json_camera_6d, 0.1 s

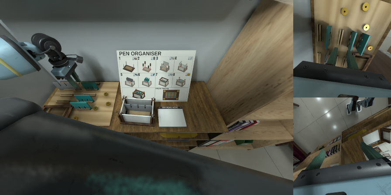R 366 64 179, 0 60 80, -97 -21 15, 110. L -392 -83 562, 0 60 80, -1 80 -60, 28. Base. Head 15 53. Camera 541, 0 -60 -80
{"right": {"position": [0.366, 0.064, 0.179], "rotation": [-0.257, 0.776, -0.577, -0.966, -0.206, 0.153], "gripper": 0.110}, "left": {"position": [-0.392, -0.083, 0.562], "rotation": [1.000, 0.009, -0.012, -0.015, 0.797, -0.604], "gripper": 0.028}, "base": [0.000, 0.000, 0.000], "head": [0.259, 0.931]}

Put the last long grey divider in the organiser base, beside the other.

{"right": {"position": [0.366, 0.064, 0.180], "rotation": [-0.257, 0.775, -0.577, -0.967, -0.206, 0.153], "gripper": 0.110}, "left": {"position": [-0.436, -0.101, 0.577], "rotation": [1.000, 0.007, 0.003, -0.003, 0.798, -0.603], "gripper": 0.028}, "base": [0.000, 0.000, 0.000], "head": [0.259, 0.931]}
